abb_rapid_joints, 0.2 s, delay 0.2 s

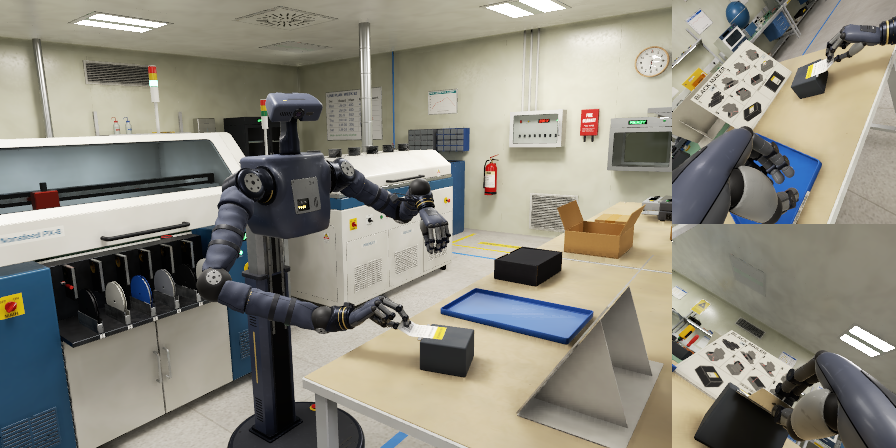R joints 23 42 -55 89 -97 -36 142, 623 -182 938, 87 26 -42, 41 12 91, 0, tips 15 42 124, 23 53 125, 6 54 125, -9 40 58, -21 40 53. L joints 29 53 -24 127 59 -74 13, 477 202 1036, 8 -6 -99, -82 57 -10, 12, tips 15 -33 124, 21 -60 126, 4 -60 125, -12 -61 121, -28 -63 109. Torso joints 762. Base. Camera 1274 -1174 1428, -65 74 -19, 76 65 -3
T_ROB_R: MoveAbsJ [22.6,41.6,-54.7,89.2,-96.7,-36.1,141.9], vmax, fine, tool0;
T_ROB_R: g_MoveTo 0.0;
T_ROB_R: Set_thumb [15.4,41.7,123.5];
T_ROB_R: Set_index [23.3,53.3,124.9];
T_ROB_R: Set_middle [6.3,53.7,124.9];
T_ROB_R: Set_ring [-9.5,40.1,58.3];
T_ROB_R: Set_little [-21.2,39.8,52.9];
T_ROB_L: MoveAbsJ [28.6,53.1,-24.1,126.6,58.7,-74.0,12.6], vmax, fine, tool0;
T_ROB_L: g_MoveTo 11.7;
T_ROB_L: Set_thumb [14.8,-33.5,124.2];
T_ROB_L: Set_index [20.8,-59.8,125.5];
T_ROB_L: Set_middle [4.0,-60.5,125.2];
T_ROB_L: Set_ring [-12.3,-60.9,121.4];
T_ROB_L: Set_little [-27.9,-63.1,109.3];
Set_torso [762.0];
Set_base [0.0,0.0,0.0];

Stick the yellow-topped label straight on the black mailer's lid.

T_ROB_R: MoveAbsJ [15.5,49.5,-50.7,103.5,-89.4,-37.0,133.6], vmax, fine, tool0;
T_ROB_R: g_MoveTo 0.2;
T_ROB_R: Set_thumb [15.9,46.9,120.9];
T_ROB_R: Set_index [22.5,49.2,123.4];
T_ROB_R: Set_middle [6.0,49.8,123.5];
T_ROB_R: Set_ring [-10.4,41.6,56.7];
T_ROB_R: Set_little [-21.1,40.5,51.9];
T_ROB_L: MoveAbsJ [28.6,53.1,-24.2,126.7,58.6,-74.1,12.7], vmax, fine, tool0;
T_ROB_L: g_MoveTo 12.0;
T_ROB_L: Set_thumb [14.9,-33.1,124.1];
T_ROB_L: Set_index [20.9,-59.3,124.9];
T_ROB_L: Set_middle [4.1,-60.5,124.9];
T_ROB_L: Set_ring [-12.3,-60.8,121.4];
T_ROB_L: Set_little [-28.0,-63.0,109.4];
